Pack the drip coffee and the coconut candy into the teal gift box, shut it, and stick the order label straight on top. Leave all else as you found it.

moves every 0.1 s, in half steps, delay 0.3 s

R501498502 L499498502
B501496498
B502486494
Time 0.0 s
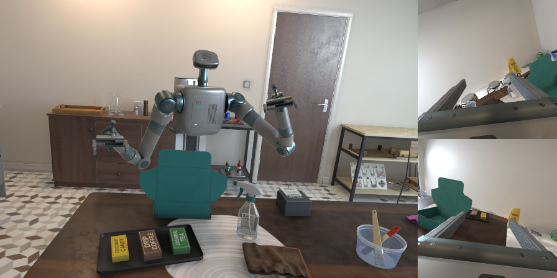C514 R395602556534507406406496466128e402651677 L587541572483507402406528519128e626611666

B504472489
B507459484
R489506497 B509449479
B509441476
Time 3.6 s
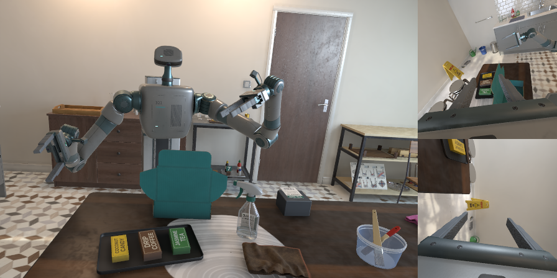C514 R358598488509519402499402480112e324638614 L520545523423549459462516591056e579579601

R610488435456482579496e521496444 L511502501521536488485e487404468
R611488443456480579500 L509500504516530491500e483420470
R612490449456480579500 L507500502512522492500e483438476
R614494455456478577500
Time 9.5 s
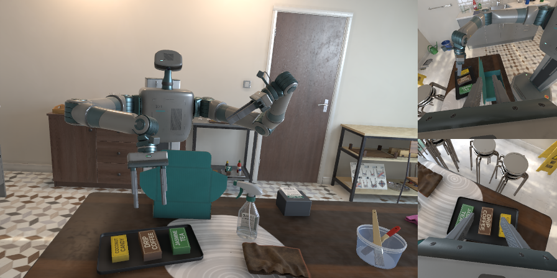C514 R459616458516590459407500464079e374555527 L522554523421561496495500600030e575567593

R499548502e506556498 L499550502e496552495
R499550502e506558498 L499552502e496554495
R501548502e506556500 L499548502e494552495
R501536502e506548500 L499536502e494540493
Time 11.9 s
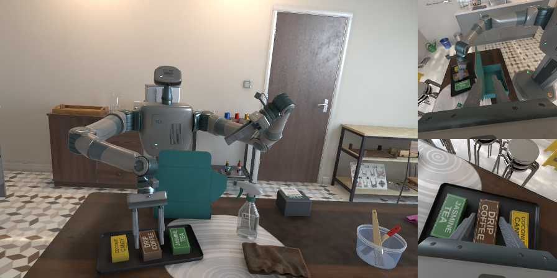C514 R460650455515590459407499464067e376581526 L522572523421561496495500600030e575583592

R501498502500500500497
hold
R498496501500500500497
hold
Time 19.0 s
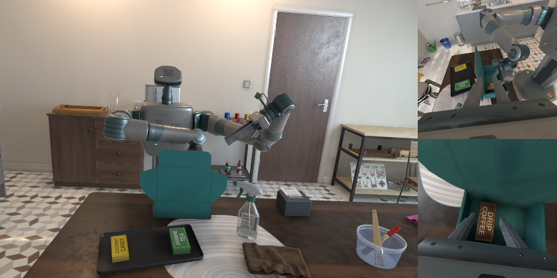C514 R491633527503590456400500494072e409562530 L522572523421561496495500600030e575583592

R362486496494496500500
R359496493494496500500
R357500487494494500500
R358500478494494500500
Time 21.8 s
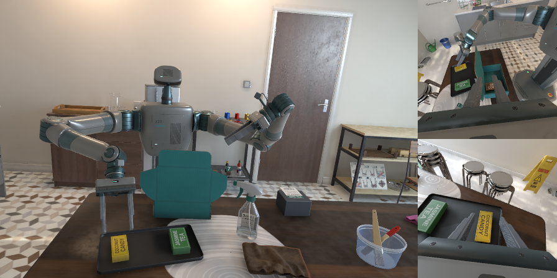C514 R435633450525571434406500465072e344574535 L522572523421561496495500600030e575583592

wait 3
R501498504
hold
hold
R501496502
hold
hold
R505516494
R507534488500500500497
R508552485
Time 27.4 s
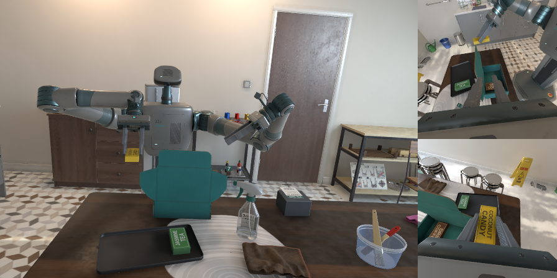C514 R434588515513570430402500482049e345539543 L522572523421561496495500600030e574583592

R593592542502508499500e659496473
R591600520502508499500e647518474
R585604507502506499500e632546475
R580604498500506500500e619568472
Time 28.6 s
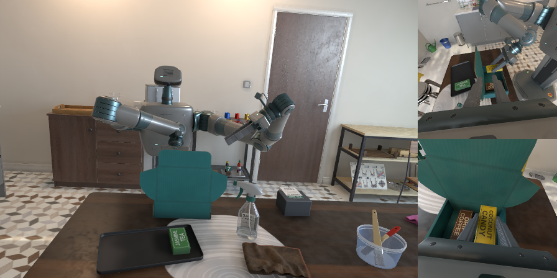C514 R470625527504570429400500494049e401549531 L522572523421561496495500600030e575583592

hold
hold
R498514486
R501532473
R501560473
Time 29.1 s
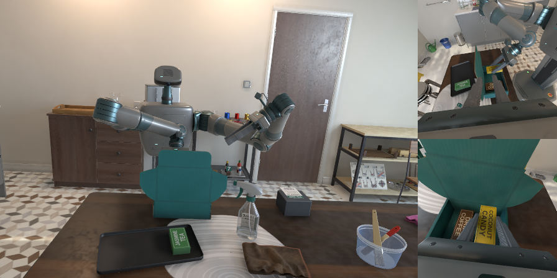C514 R470625527504571429400500494049e401549531 L522572523421561496495500600030e575583592

R499578484e507556488
R499588496
R498584501
R499566502
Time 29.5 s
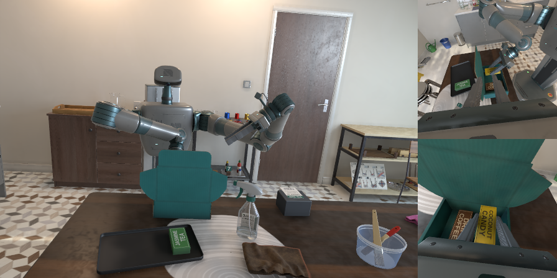C514 R471633523504571429400500494049e400556529 L522572523421561496495500600030e575583592

R497548503
R497532503
R497524503
R498516501
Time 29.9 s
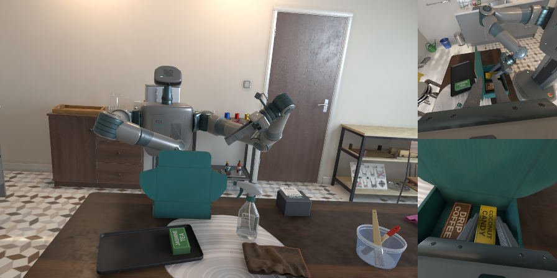C514 R471646523504570429400500494049e403565528 L522572523421561496495500600030e575583592

R498508501500500500515
hold
hold
hold
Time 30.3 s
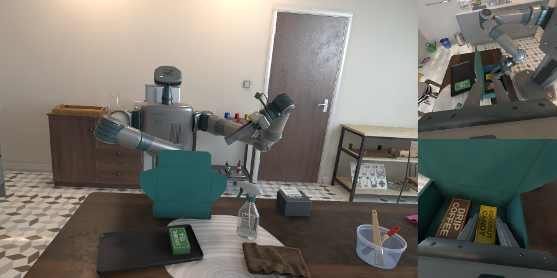C514 R471649523504570429400500494065e403568528 L522572523421561496495500600030e575583592

R499494502
R499474502e499476502
R497446505
R498412507
R497388511e481422512
R497376520e484414517
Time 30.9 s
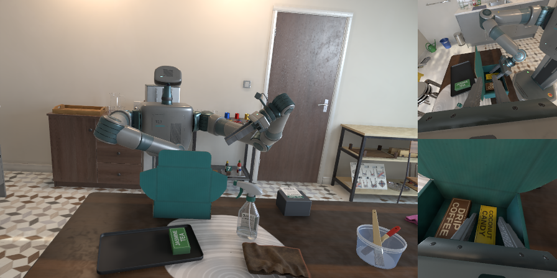C514 R471647523504570429400500494064e403565528 L522572523421561496495500600030e575583592

R498380528e489416520
R497402532e493432519
R496426528
R497456520
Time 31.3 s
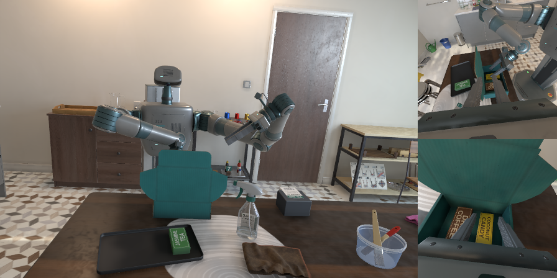C514 R470630525504570429400500494064e400551531 L522572523421561496495500600030e575583592

hold
hold
hold
hold
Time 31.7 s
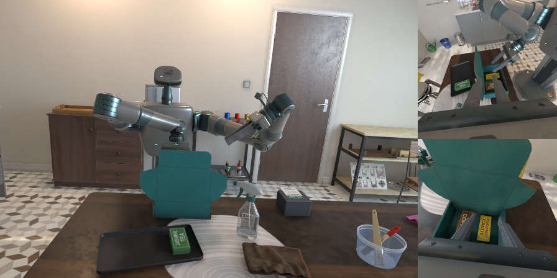C514 R470618529504570429400500494064e400544533 L522572523421561496495500600030e574583592

hold
hold
hold
R498500499
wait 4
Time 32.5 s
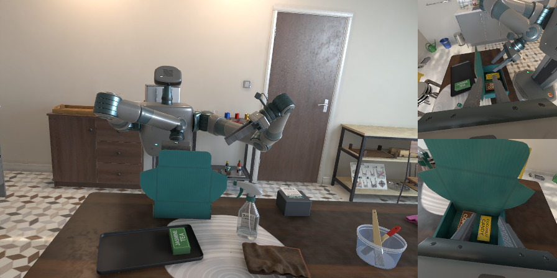C514 R470618529504570429400500494064e400544533 L522572523421561496495500600030e574583592

B498503497
B494512489
B487525478
B480538468
B476547460
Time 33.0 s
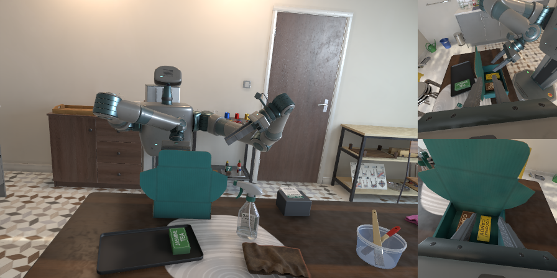C514 R470618529504571429400500495064e400544535 L522572523421561497496500600030e575583592

B473553455
R501498502 B473555453
B474553455
B477547460
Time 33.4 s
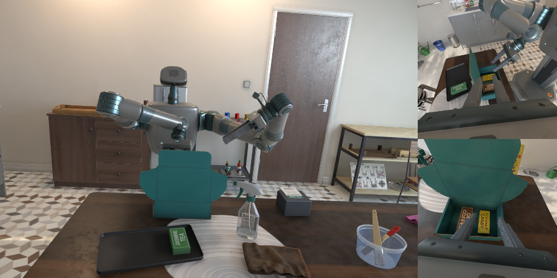C514 R469618540497570429400500505064e400544554 L520571529421561504506500600030e581583592

B481538467
B486527477
B493513488
hold
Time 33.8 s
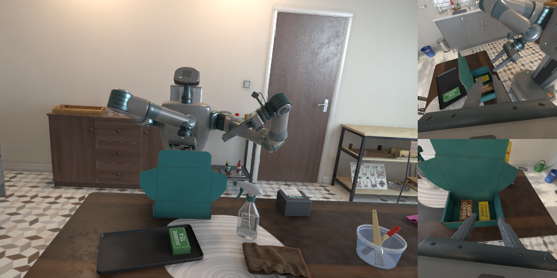C514 R471618554488570430401500517064e403544575 L520572536422561514518500598030e587583591

hold
hold
hold
hold
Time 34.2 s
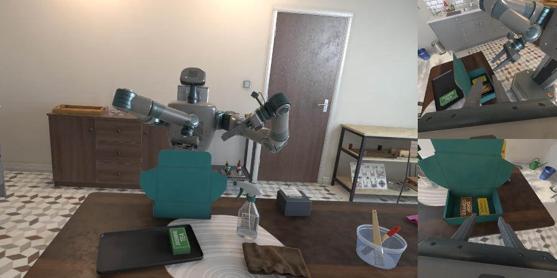C514 R471618557485570431402500520064e403544579 L519572537423561517521500598030e587583590

hold
hold
hold
R493492490501492502500 L493504481500494500500e498492499
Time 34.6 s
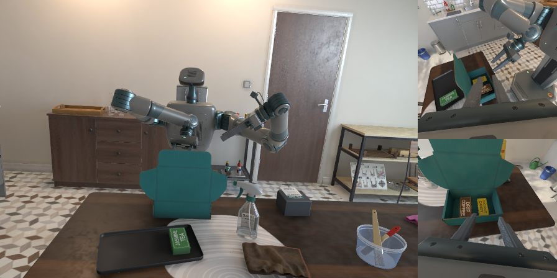C514 R471618557486570431402500520064e404544579 L519572538423561517521500598030e588583591

R485484477503482503500 L488510458500488500500e498482499
R476474459506468505500 L479518427500478500500
R468468447507460504497 L473524406499472498500
R466464439508454506500 L470528396499470498500
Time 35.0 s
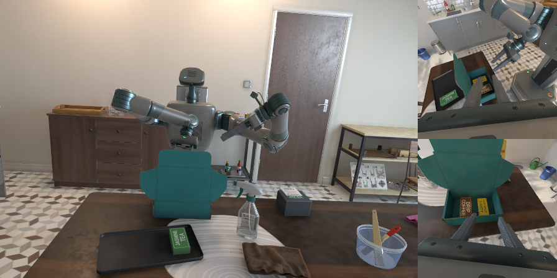C514 R470617556486571430402499518064e401544579 L519572536423561516520500598030e588582591

R465462437508452506497e374498540 L473528398499470498500
R466460439506450507497 L478524415498474499500
R464460442506450507497 L484518438498480499500
R465462443506450507497 L492510465
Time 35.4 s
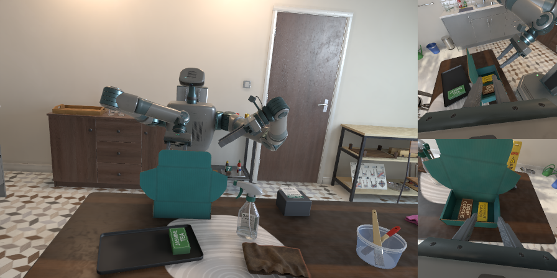C514 R466613547499574432400496496060e382543585 L514576521421562505506499600030e583579588

R465462443509452508497
R466462445509452508497
R466464447508450506497 L500498500
R467466449506450507497
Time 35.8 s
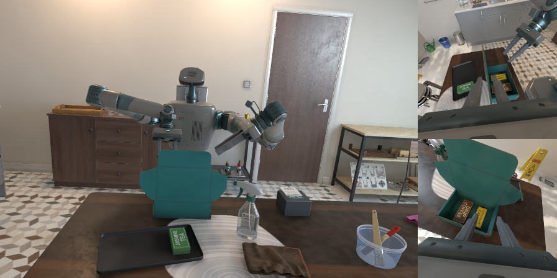C514 R460607537515577438406492468054e365544593 L512579511422562497496500600030e579578587

R467468451506450507497
R468470453507450509497
R470472454507450509497
R471476456509450508497
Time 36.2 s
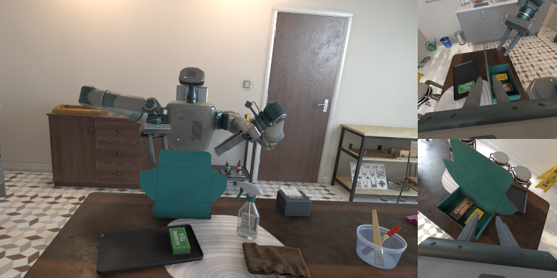C514 R454601528528581448418491443048e356546597 L512579510422562496495500600030e579578586

R471480458509450508497e515514485
R474482462508450506497e523516479
R475486464506452507497
R475490465506452507497
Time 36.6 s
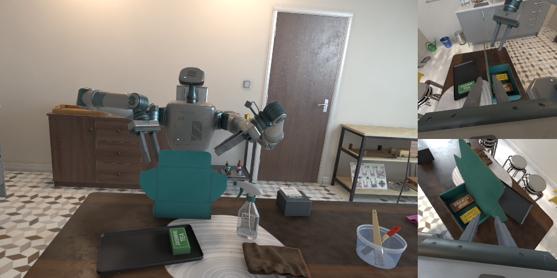C514 R448597521537585461438491422042e356549597 L512579510422562496495500600030e579578586

R478494467507452509497
R479500469507450509497
R481504470507450509497
R484508473507452509497
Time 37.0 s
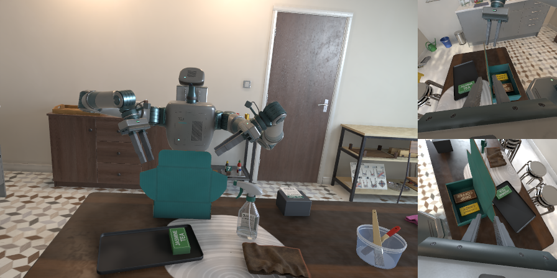C514 R444595514542588477462494408036e361552592 L512579510422562496495500600030e579578586

R485510475507456509497
R488508481506464507497
R492506488504472505500
hold
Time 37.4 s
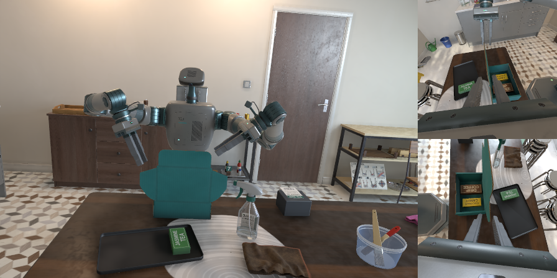C514 R441596509543590493490497401030e372554586 L512579510422562496495500600030e579578586

R498500501501492502500
hold
hold
hold
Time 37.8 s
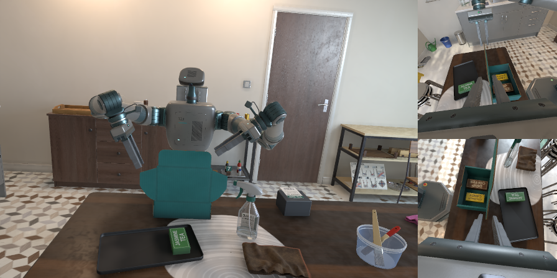C514 R439597506541591502505500400028e379555582 L512579510422562496495500600030e579578586

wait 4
R501498504
hold
hold
hold
L480512504
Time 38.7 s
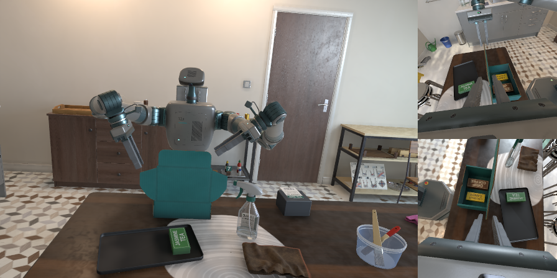C514 R439598506541591502505500400028e379555582 L512579510422562496495500600030e579578586

L463526502500500500497
L451538502
L451538502500500500488
R501498502 L454534501
L461528501
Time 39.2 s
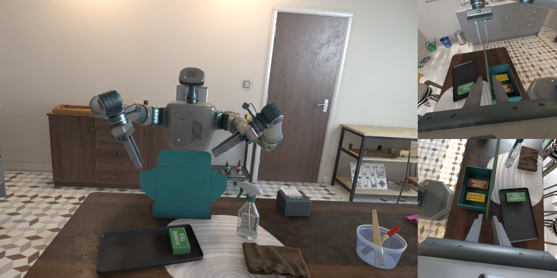C514 R439598506541591502505500400028e379555582 L507583510422562496495500600027e578581586

L473518501
hold
L497500503
hold
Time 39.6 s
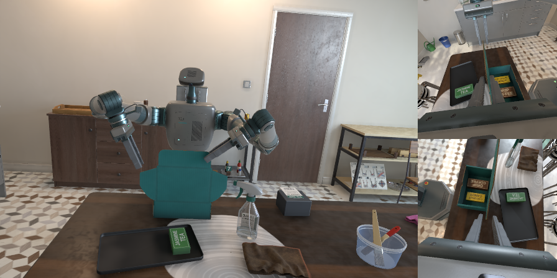C514 R439598506541591502505500400028e379555582 L501588510422562496495500600016e576585585

L501498502501500502484
hold
hold
L501498504498500501500
hold
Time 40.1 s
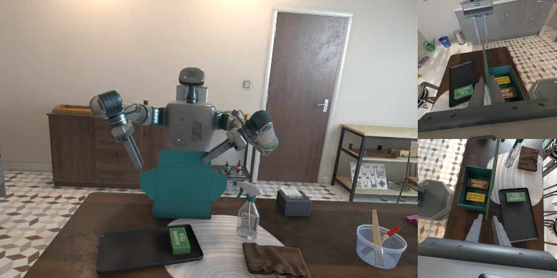C514 R439598506541591502505500400028e379555582 L500589510422562496495500600002e576585585

hold
hold
L500498506492500500500
L499500513483500499500
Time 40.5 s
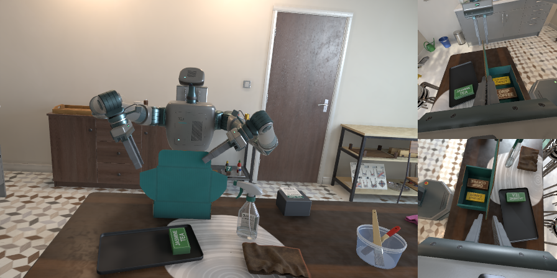C514 R439598506541591502505500400028e379555582 L500589510422562496495500600002e576585585

L499500519470500498500
L499502525462500498500
L499502527455500496500
L499504527451502497500
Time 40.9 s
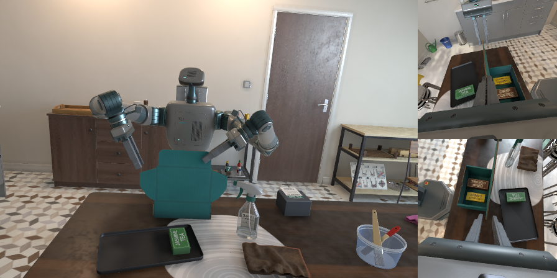C514 R439598506541591502505500400028e379555582 L500589511422562492495506600002e580588587

L498506528449502498500
L498508528449502496500
L498508528449502496500
L499510527451500495500
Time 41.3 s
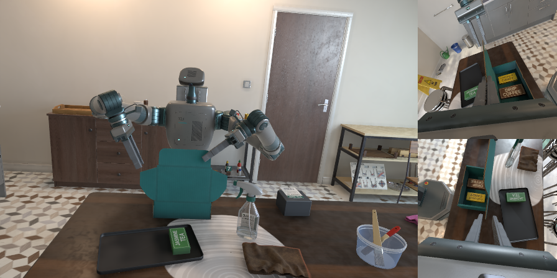C514 R439598506541591502505500400028e379555582 L500589515423559477495530595002e590596593

L499510525451500497500e532562541
L499510525451500495500
L497512520451502495500
L496512516449502496500
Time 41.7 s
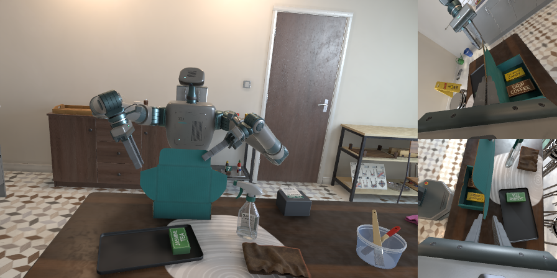C514 R439598506541591502505500400028e379555582 L500590519423551461495556583002e597605600

L497512511449502496500
L497512511451502495500
L498512509451502497500
L498512507451500497500
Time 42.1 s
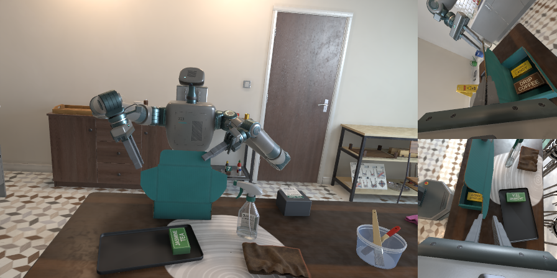C514 R439598506541591502505500400028e379555582 L500592522424540448496577564002e602614607

L498512507451500497500
L498512507451500495500
L499512504451502495500
L499512502451500495500
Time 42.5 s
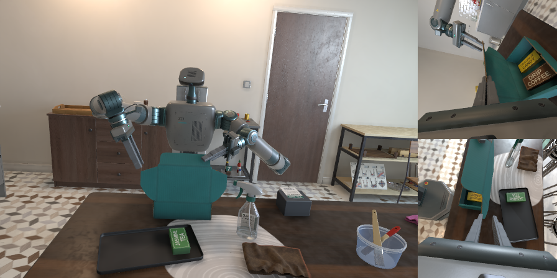C514 R439598506541591502505500400028e379555582 L500594523425525439498592540002e604624613

L499514502451500495500
L499514502451500497500
L501514502451500497500
L500512500453500497500
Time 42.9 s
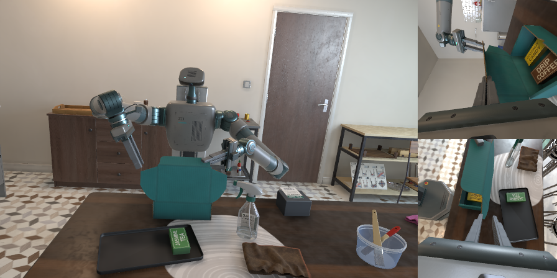C514 R439598506541591502505500400028e379555582 L500596524425508435499599513002e605632620

L500510500460500497500
L500508500470500496500
L500502500489500497500
L500498500506500498500
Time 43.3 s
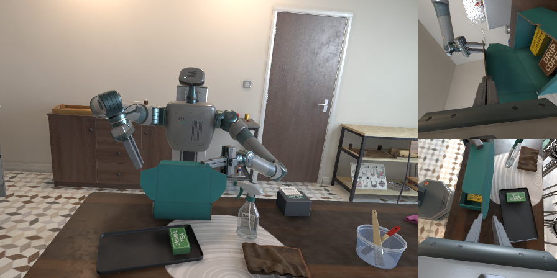C514 R439598506541591502505500400028e379555582 L499598524424491435500599485002e606636625

L500492500523500502500
L500490500534500503500
L499488498540500503500
L499486496542500502500
